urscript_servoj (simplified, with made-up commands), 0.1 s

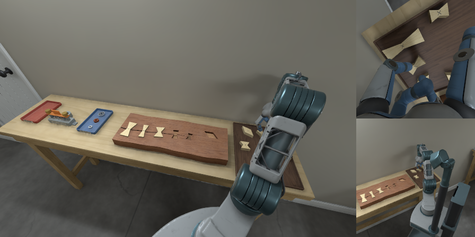R joints 63 -13 25 87 1 68 -128, 402 -477 69, 0 0 -100, 24 97 0, 29, tips 0 -24 158, 128 0 135, 0 24 158, 23 0 98. Torso joints 529. Base. Camera 19 137 647, 70 -23 -67, -31 -95 0
servoj([1.1030, -0.2200, 0.4389, 1.5098, 0.0123, 1.1934, -2.2271])
rq_move(208)
set_thumb([0.000, -0.024, 0.158])
set_index([0.128, 0.000, 0.135])
set_middle([0.000, 0.024, 0.158])
set_ring([0.023, 0.000, 0.098])
set_torso([0.529])
set_base([0.000, 0.000, 0.0000])

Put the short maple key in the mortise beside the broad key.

servoj([1.1030, -0.2209, 0.4420, 1.5158, 0.0129, 1.1841, -2.2270])
rq_move(209)
set_index([0.128, 0.000, 0.134])
set_middle([0.000, 0.024, 0.157])
